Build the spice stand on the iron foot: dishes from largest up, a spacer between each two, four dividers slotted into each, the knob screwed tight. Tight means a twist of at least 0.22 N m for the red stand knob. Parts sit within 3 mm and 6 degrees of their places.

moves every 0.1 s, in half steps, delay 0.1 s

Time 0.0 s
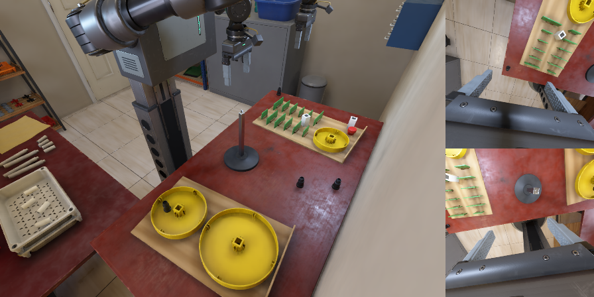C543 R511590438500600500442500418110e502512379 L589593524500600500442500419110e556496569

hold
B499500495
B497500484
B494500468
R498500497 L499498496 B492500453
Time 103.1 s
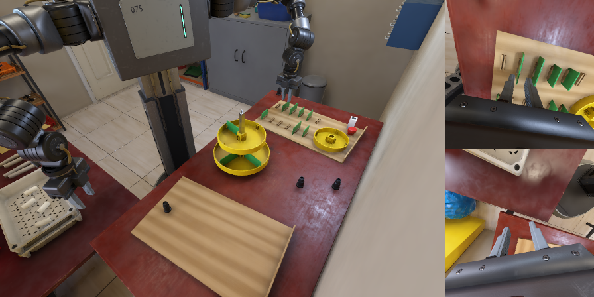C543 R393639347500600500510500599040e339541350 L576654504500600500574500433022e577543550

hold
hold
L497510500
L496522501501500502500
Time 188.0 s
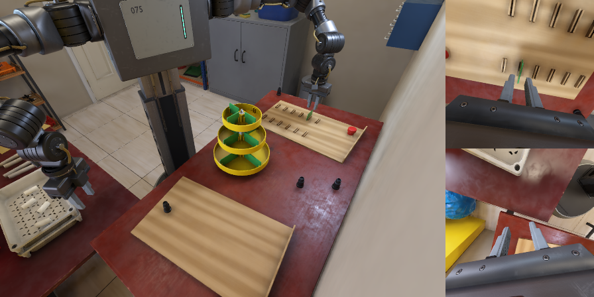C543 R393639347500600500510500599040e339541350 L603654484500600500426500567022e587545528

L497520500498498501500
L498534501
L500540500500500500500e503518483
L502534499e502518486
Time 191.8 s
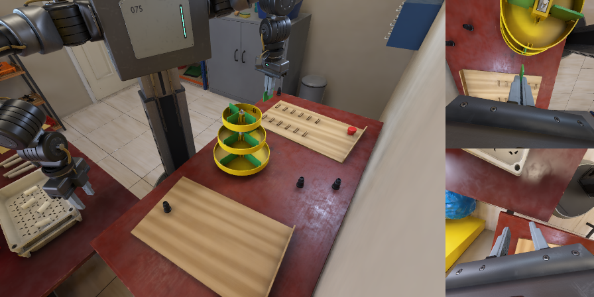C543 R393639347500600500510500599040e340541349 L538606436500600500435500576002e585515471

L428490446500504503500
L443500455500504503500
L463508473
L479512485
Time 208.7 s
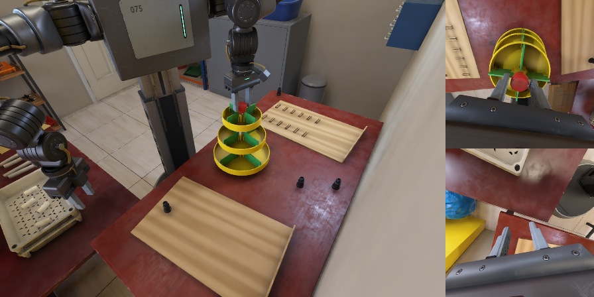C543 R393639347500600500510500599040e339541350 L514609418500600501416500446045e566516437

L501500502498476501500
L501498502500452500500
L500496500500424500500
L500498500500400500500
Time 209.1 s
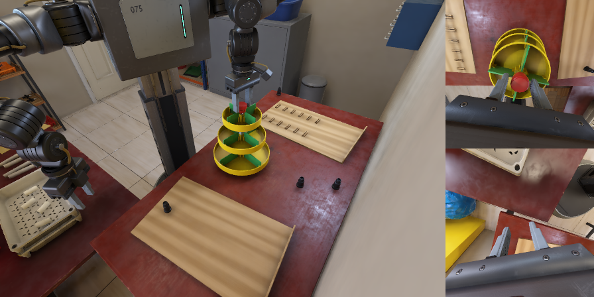C543 R393639347500600500510500599040e339541350 L514609418499600500427500432045e567516437

L500498500500390500500e497496500
L500498500500388500500
L500498500500386500500
L500500503500388500500e497494500
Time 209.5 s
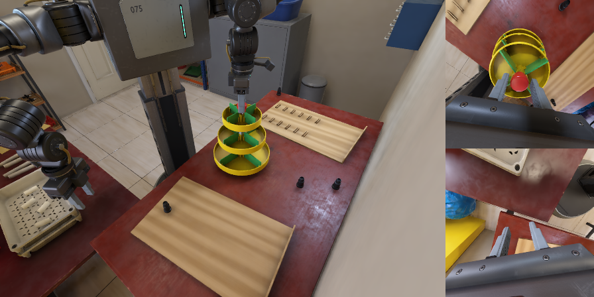C543 R393639347500600500510500599040e339541350 L514608418499600500498500400045e566516437

L500500500500388500500
L500500500500388500500
L500500500501388502500
L500500500501388502500e501496502
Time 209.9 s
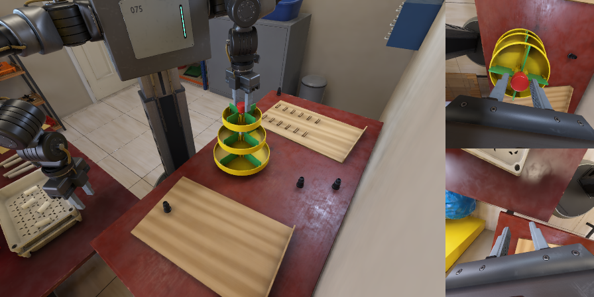C543 R393639347500600500510500599040e339541350 L514608418500600500573500432045e566515437

L500500500500390500500
L500500500500388500500
L498500501500388500500
L500500500500388500500e497494500
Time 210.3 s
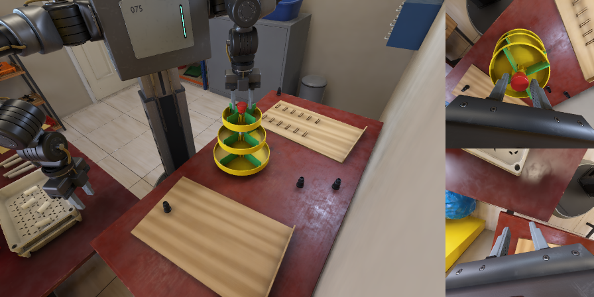C543 R393639347500600500510500599040e339541350 L514608418499600500599501510045e566515437

L500500500500390500500
L500498500500388500500
L500498500501388502500
L500500500501388502500e501494502
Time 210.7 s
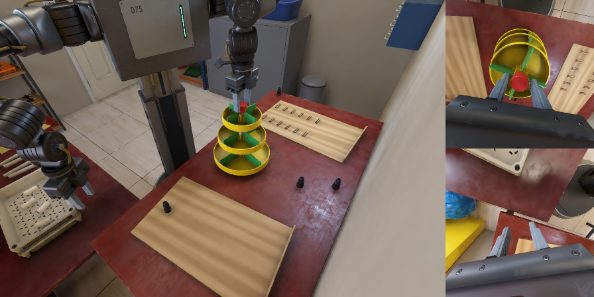C543 R393639347500600500510500599040e339541350 L514608418500600500559500581045e566515437

L501500502500388500500
L500500500500388500500
L498500501500388500500
L500500500500386500500e496496498
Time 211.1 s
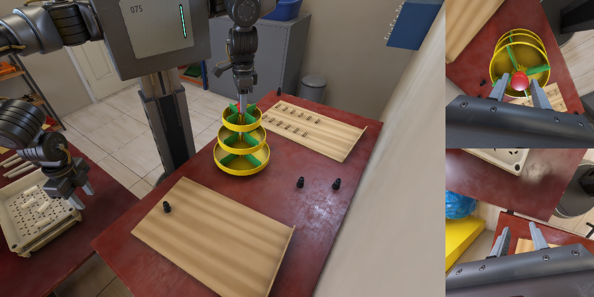C543 R393639347500600500510500599040e339541350 L514608418500600500479500598045e566514437

L500500500501388502500
L500500500501392502500
L501500502500412500500
L501500502500438500500e497494500
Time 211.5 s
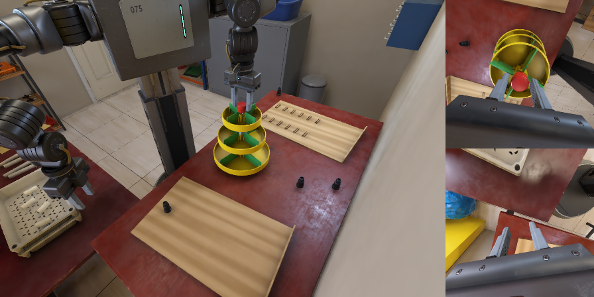C543 R393639347500600500510500599040e339541350 L514608418500600500413500549045e566514437

L500500500500466500500
L500500500500488500500
hold
hold
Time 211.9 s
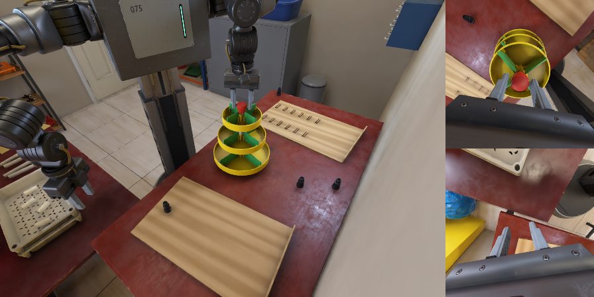C543 R393639347500600500510500599040e339541350 L514608418500600500402500521045e565513437

L500500500500500500460
L500500500500500500460
L498500501500500500460
L500500500500500500460
L500500500500500500490
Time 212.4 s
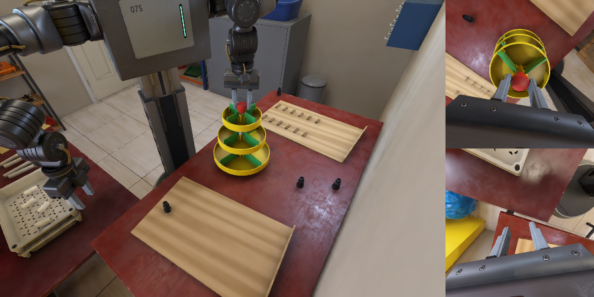C543 R393639347500600500510500599040e339541350 L514608418500600500402500521034e565513437

L500500500500500500490
L500500500500514500490
L500500500500536500500
L500500500500564500500
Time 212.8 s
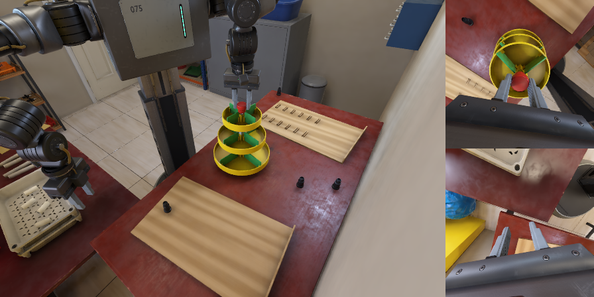C543 R393639347500600500510500599040e339541350 L514608418500600500404500529033e565513437

L500500500500590500500
L500500500500606500500e501498502
L500500500500612500500
L500500500500614500500
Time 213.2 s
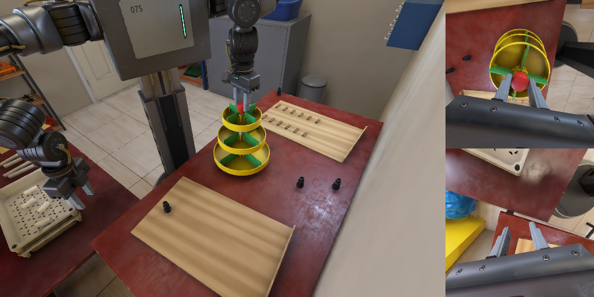C543 R393639347500600500510500599040e339541350 L514608418499600500444500583033e566514437

L500500500500612500500
L500500500499612498500e499498498
L500500500499612498500
L500500500500612500500
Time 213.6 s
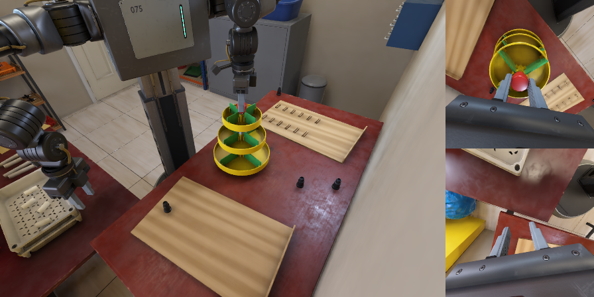C543 R393639347500600500510500599040e339541350 L514608418500600500526500597033e566514437

L500500500500612500500e500500500
L500500500500612500500
L500500500500612500500
L500500500498612501500e498498501
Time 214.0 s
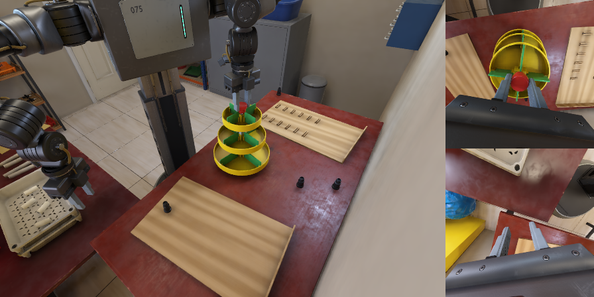C543 R393639347500600500510500599040e339541350 L514609418500600501589500545033e566515437

L500500500498612501500
L498500501500614500500
L498500501500610500500
L500500500498612501500
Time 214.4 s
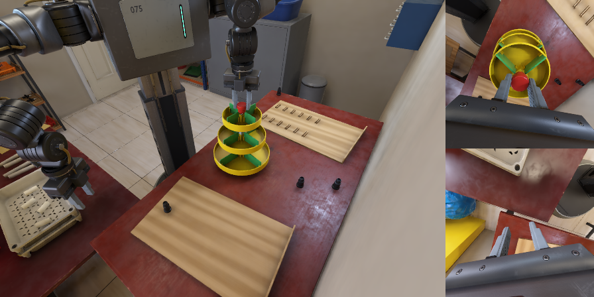C543 R393639347500600500510500599040e339541350 L514609418500600501593500463033e566515437

L500500500500612500500e500500500
L498500501500610500500
L500500500500612500500
L500500500500612500500e500500500
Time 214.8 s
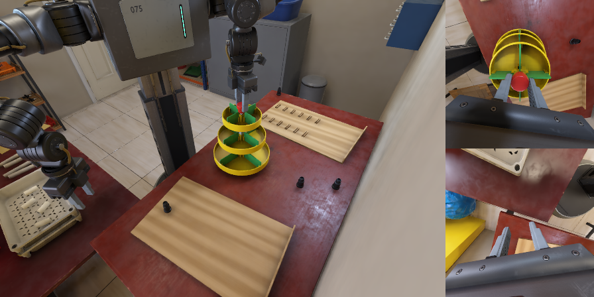C543 R393639347500600500510500599040e339541350 L514609418500600500533500406033e566515437

L500500500500612500500
L500500500500612500500
L500500500500612500500e503502500
L500500500498600501500
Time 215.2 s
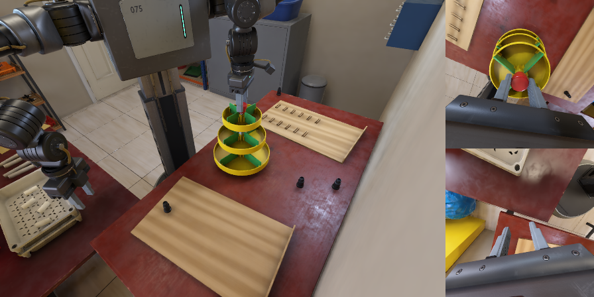C543 R393639347500600500510500599040e339541350 L514609418500600500452500412033e566516437

L500500500498578501500
L500500500500548500515
L500500500500520500511
hold
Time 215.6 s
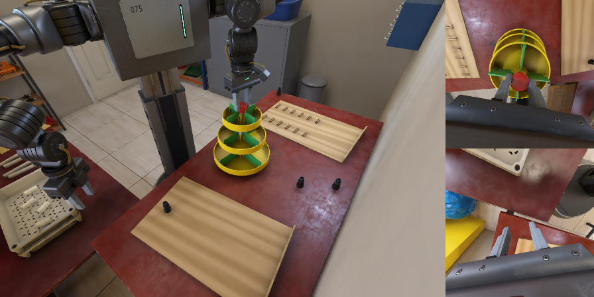C543 R393639347500600500510500599040e339541350 L514609418500600500416500446033e566517437

hold
hold
hold
L501500502498488501500e497492502
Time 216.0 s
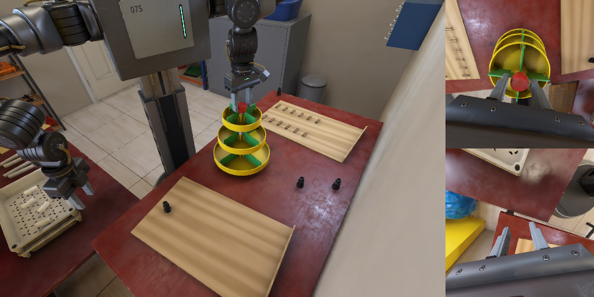C543 R393639347500600500510500599040e339541350 L514609418500600500415500447044e566517437

L501500502500466500500
L500498500500436500500
L498500501500408500500
L500500500500394500500
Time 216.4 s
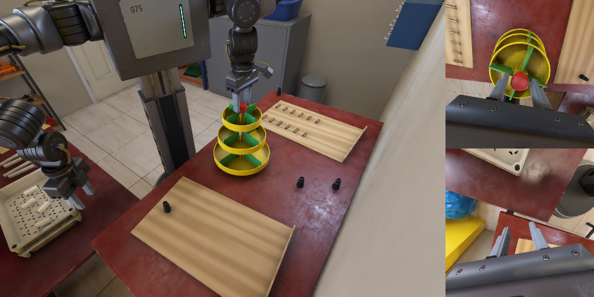C543 R393639347500600500510500599040e339541350 L514609418500600500439500421044e566516437

L500500500500390500500e500496500
L500500500500390500500
L500500500500388500500
L500500500500388500500e500498500
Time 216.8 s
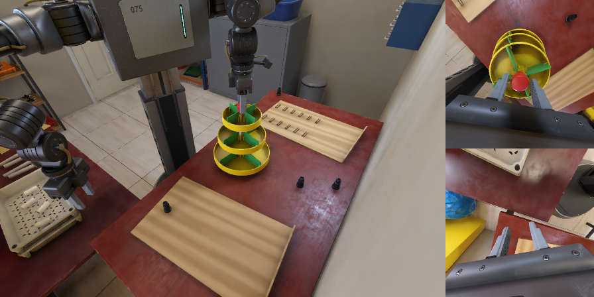C543 R393639347500600500510500599040e339541350 L514609418500600500517500402044e566515437

L501500502500386500500
L501498502498390501500
L498500501498390501500e501496502
L500500500500388500500
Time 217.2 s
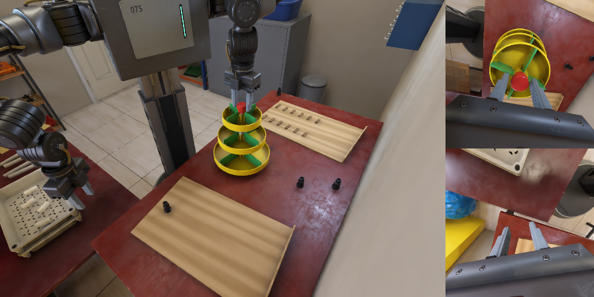C543 R393639347500600500510500599040e339541350 L514609418500600500586500448044e566516437

L500500500500388500500
L500500500501388502500
L500500500501390502500e498494501
L500500500500386500500
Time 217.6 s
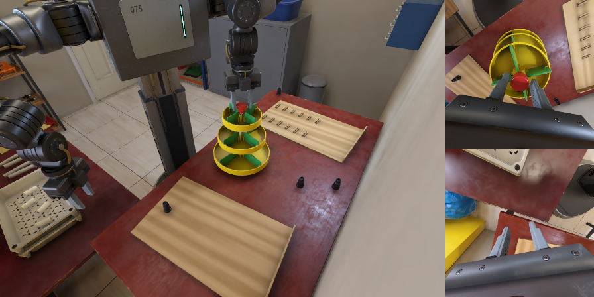C543 R393639347500600500510500599040e339541350 L514609418499600500596501529044e566516437

L500498500500388500500
L500498500500390500500
L500500500500388500500e497496500
L498500501500388500500
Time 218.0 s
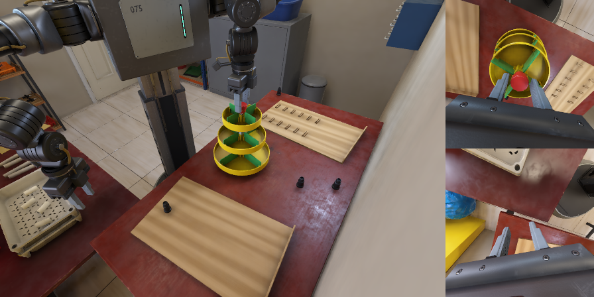C543 R393639347500600500510500599040e339541350 L514609418500600500541500591044e566515437

L500500500500388500500
L500500500501388502500e501496502
L500500500501388502500
L501500502500390500500
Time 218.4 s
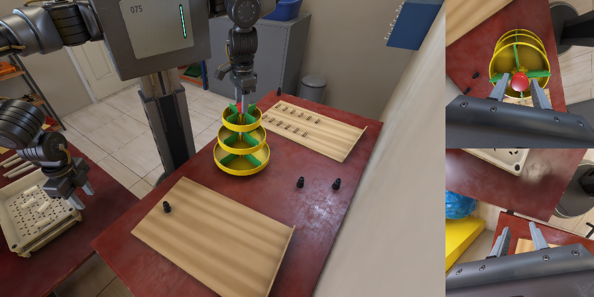C543 R393639347500600500510500599040e339541350 L514609418499600500459500591044e566514437

L501500502500388500500
L500500500500400500500e496498498
L500500500500422500500
L500500500501452502500
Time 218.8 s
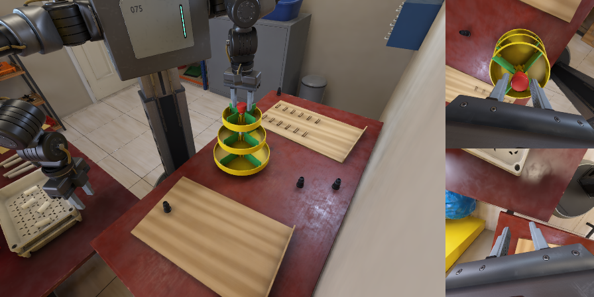C543 R393639347500600500510500599040e339541350 L514609418500600500407500537044e565514437

L500500500501478502500
hold
hold
L500500503500502500460
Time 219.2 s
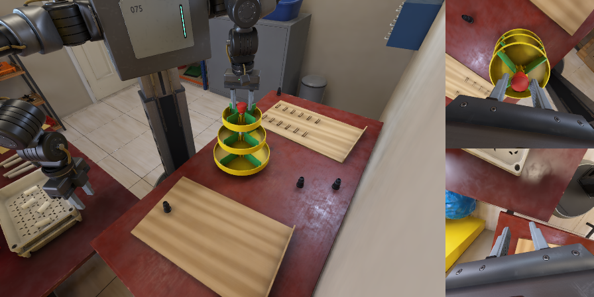C543 R393639347500600500510500599040e339541350 L514609418499600500402499522044e566514437

L498500501500500500460
L500500500500500500460
L500500500500500500460
L500500500500500500490
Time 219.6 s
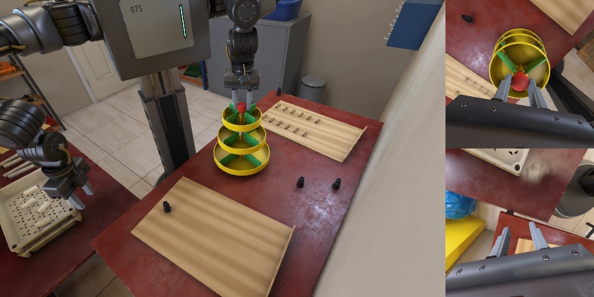C543 R393639347500600500510500599040e339541350 L514609418500600500402500522034e566514437

L500500500500500500490
L500500500500504500490
L500500500500524500500
L500500500500550500500
L500500500500578500500e497496500
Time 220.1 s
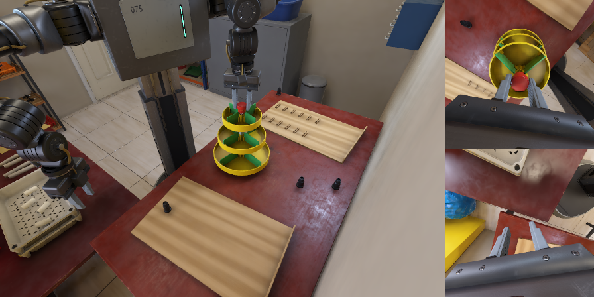C543 R393639347500600500510500599040e339541350 L514609418500600500406500534034e566514437

L500500500500600500500
L498500501500608500500
L498500501500612500500
L498500501500612500500e499498498
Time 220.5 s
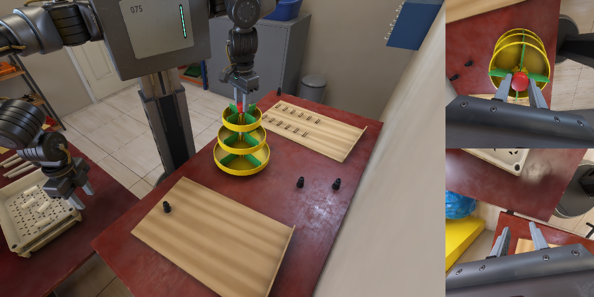C543 R393639347500600500510500599040e339541350 L514609418500600500454499589034e566514437

L498500501499612498500
L500500503499612498500
L500500503500614500500
L500500503500614500500e500498500
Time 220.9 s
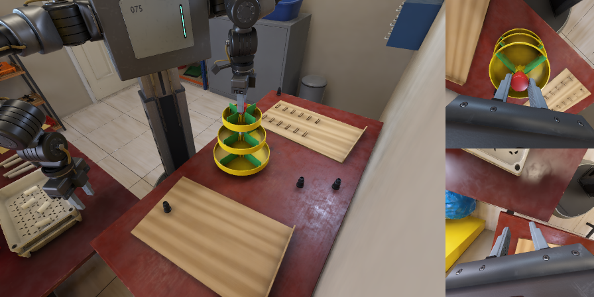C543 R393639347500600500510500599040e339541350 L514609418500600500536500593034e565515437

L500500503500612500500
L500500503500610500500
L500500503500612500500
L501500502500612500500e498498501
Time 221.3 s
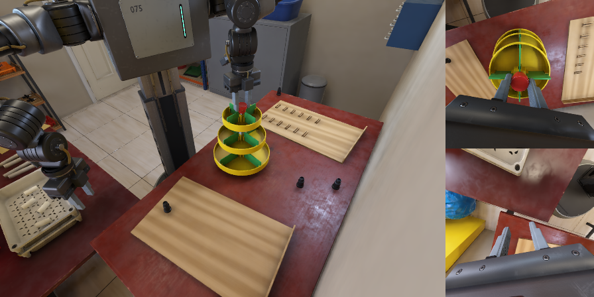C543 R393639347500600500510500599040e339541350 L514609418500600500594500535034e566515437

L501500502500612500500
L501500502500612500500
L501500502500610500500
L501500502499612498500e499498498
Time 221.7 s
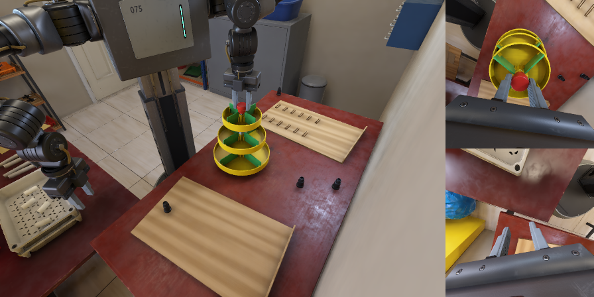C543 R393639347500600500510500599040e339541350 L514609418500600500588500453034e566515437

L501500502499612498500
L501500502499614498500
L501500502499612498500
L501500502499612498500e497496500
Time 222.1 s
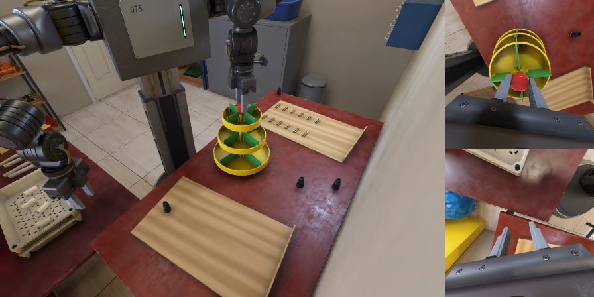C543 R393639347500600500510500599040e339541350 L514609418500600500523500403034e566516437

L501500502499612498500
L501500502499612498500e497496500
L500500500500608500500e493478500
L500500500500586500500
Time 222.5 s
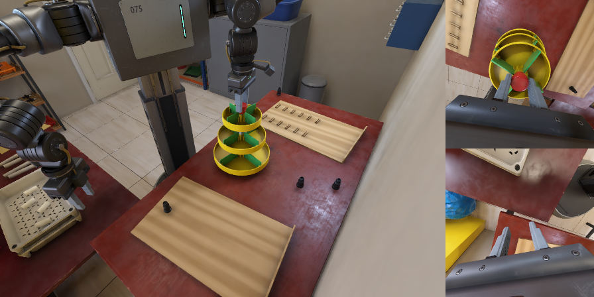C543 R393639347500600500510500599040e339541350 L514609418500600500443500418034e566516437

L500500500500564500515
L501500502500536500511
hold
hold
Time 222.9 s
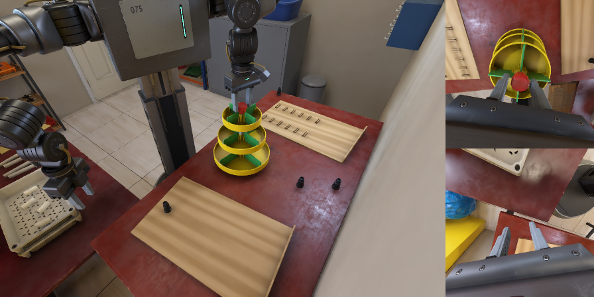C543 R393639347500600500510500599040e339541350 L514609418500600500415500447045e565514437

L497498500500496500500
L499498498500476500500e497492500
L500500500500450500500
L501500502500422500500
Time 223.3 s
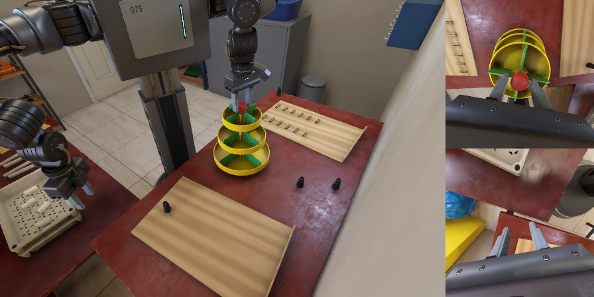C543 R393639347500600500510500599040e339541350 L514609418500600500423500437045e565513437

L501500502500400500500
L500500500500390500500e497494500
L500500500500388500500
L500498500500388500500
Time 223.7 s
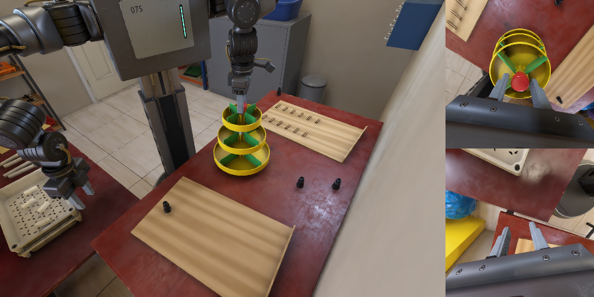C543 R393639347500600500510500599040e339541350 L514609418500600500486500401045e565513437

L500500500500388500500e500496500
L500500500500388500500
L500500500500388500500
L500500500500390500500
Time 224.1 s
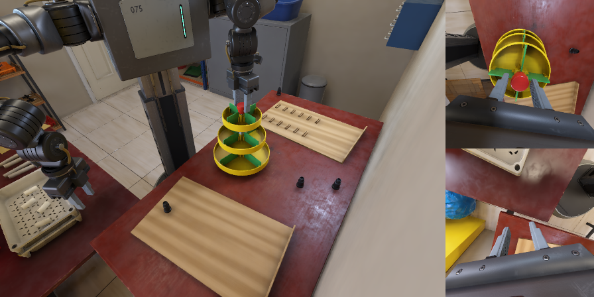C543 R393639347500600500510500599040e339541350 L514609418500600500565500424045e564512437

L501500502500388500500e498494501
L501500502500386500500
L500498500500388500500
L498500501500388500500
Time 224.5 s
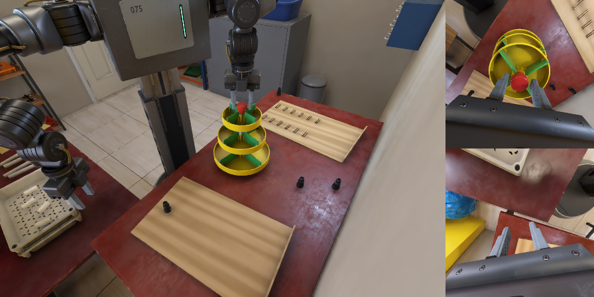C543 R393639347500600500510500599040e339541350 L514609418500600500600500499045e564512437

L500500500500388500500e497494500
L500500500500388500500
L500500500500388500500
L498500501500388500500
